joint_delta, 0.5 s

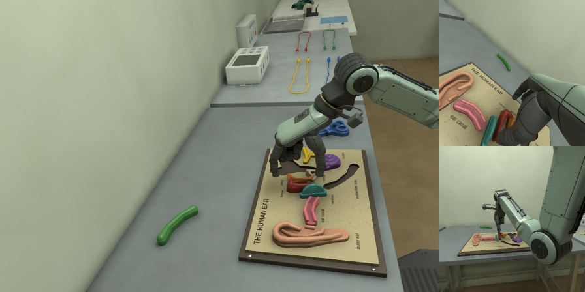R joints -22 4 119 -13 -87 19, 549 158 87, 0 0 -100, 100 0 0, 56, tips 19 5 149, 19 107 150, 8 53 82, -13 49 72. Torso joints 715. Camera 548 853 583, 22 -84 -50, -97 -17 -14

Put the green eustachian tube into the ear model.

R514645301505570669488t500509500i500491500m500500508r500499508
